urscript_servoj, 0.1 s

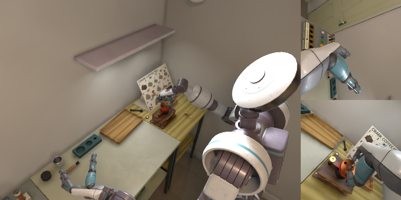R joints 35 38 -12 114 31 -87 18, 669 -319 959, -3 -6 -100, 100 9 -3, 26, tips 24 26 133, 25 90 136, 8 54 93. L joints 15 20 48 134 49 -66 97, 540 543 1252, 88 -47 11, -47 -80 36, 119, tips 21 14 152, 30 -130 154, 6 -130 154. Torso joints 530. Base. Camera 38 754 2001, 46 -63 -63, -79 -62 4
servoj([0.6076, 0.6575, -0.2157, 1.9874, 0.5489, -1.5155, 0.3106]) # right
rq_move(199) # right
set_thumb([0.024, 0.026, 0.133]) # right
set_index([0.025, 0.090, 0.136]) # right
set_middle([0.008, 0.054, 0.093]) # right
servoj([0.2665, 0.3475, 0.8376, 2.3322, 0.8567, -1.1572, 1.6949]) # left
rq_move(0) # left
set_thumb([0.021, 0.014, 0.152]) # left
set_index([0.030, -0.130, 0.154]) # left
set_middle([0.006, -0.130, 0.154]) # left
set_torso([0.530])
set_base([0.000, 0.000, 0.0000])

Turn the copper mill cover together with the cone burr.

servoj([0.6109, 0.6266, -0.2228, 2.0003, 0.4474, -1.5749, 0.4303]) # right
rq_move(198) # right
set_thumb([0.023, 0.026, 0.133]) # right
set_index([0.025, 0.091, 0.136]) # right
set_middle([0.008, 0.055, 0.093]) # right
set_base([0.000, 0.000, -0.0003])
